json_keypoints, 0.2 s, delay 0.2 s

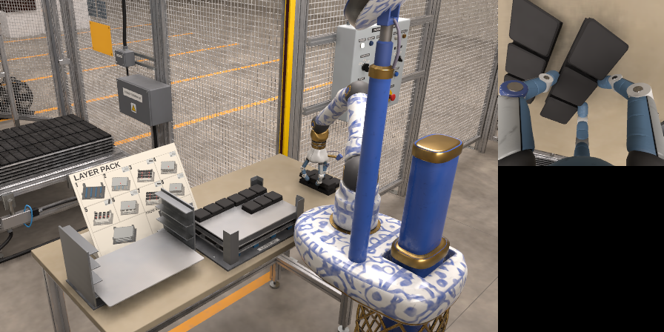R 493 -331 825, 1 0 -100, -1 100 0, 58, tips 0 -43 146, 27 20 145, -28 20 145. Base. Camera -696 1166 1773, 66 -62 -43, -68 -74 1
{"arm": {"points": [492.5, -330.8, 945.3, 493.8, -369.9, 825.4, 492.9, -292.1, 825.3], "thumb": [0.0, -43.1, 146.3], "index": [27.3, 19.9, 145.2], "middle": [-27.6, 19.6, 145.0]}, "base": [0.0, 0.0, 0.000]}

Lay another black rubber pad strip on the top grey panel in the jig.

{"arm": {"points": [476.0, -278.7, 1007.2, 470.4, -309.3, 887.3, 483.7, -249.4, 887.1], "thumb": [0.0, -26.8, 143.3], "index": [19.9, 9.8, 142.3], "middle": [-20.6, 9.6, 142.0]}, "base": [0.0, -0.1, 0.000]}
